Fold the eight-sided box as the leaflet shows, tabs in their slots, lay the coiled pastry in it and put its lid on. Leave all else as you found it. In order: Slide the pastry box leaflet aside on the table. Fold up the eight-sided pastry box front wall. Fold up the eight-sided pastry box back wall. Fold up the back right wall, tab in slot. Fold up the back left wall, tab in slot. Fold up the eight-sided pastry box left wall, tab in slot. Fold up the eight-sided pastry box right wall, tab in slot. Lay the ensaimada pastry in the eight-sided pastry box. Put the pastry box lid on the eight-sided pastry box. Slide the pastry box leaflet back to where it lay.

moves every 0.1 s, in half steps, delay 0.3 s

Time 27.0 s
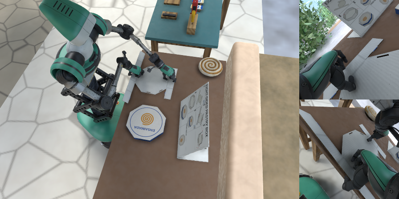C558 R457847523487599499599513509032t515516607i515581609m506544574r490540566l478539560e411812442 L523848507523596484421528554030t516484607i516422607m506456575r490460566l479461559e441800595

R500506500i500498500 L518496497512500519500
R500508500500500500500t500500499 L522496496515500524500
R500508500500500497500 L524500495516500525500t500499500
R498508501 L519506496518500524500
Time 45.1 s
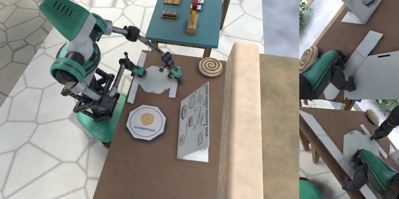C558 R462848523489599499598511515031t516516607i516579608m506544574r490540566l478539560e413810440 L531849510490599506415489551032t516485607i515419609m506456575r490460566l479461559e455791579

L491490502494500489500i501506498
L490492503493500488500i501507498
L487492502490500487500i501508497
L484494505489502486500i501509497
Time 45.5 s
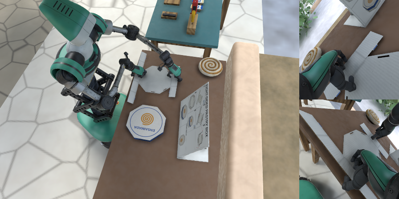C558 R462849523489599499598511515031t516516607i516579608m506544574r490540566l478539560e413810440 L530846511496600503414495551032t516485607i515418609m506456575r490460566l479461559e453792584

Ri498506504 L482494503491502484500
L481496504492500486500i501510497
Rt499499500 L481498504492500486500e480504533
Ri498506503 L478502504492502486500i501510498
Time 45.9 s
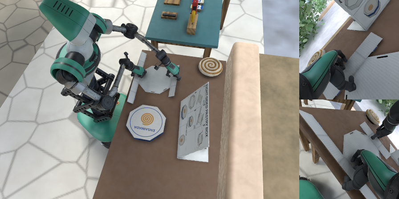C558 R462849523489599499598511515030t516516607i516579608m506544574r490540566l478539560e413810440 L528844511507600496415508552032t516485607i515419608m506456575r490460566l479461559e449794590

L478504504493502490500
L482506503495500494500i501509499
L487510502498500497500
L491512502
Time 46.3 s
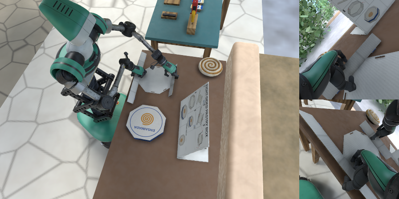C558 R462849523489599499598511515031t516515607i516578608m506544574r490540566l478539560e413810441 L525842511518598489416520551031t516485607i516421606m506456575r490460566l479461559e445795596

Rt500501499
Li501507500
hold
R500512497 Li501507501
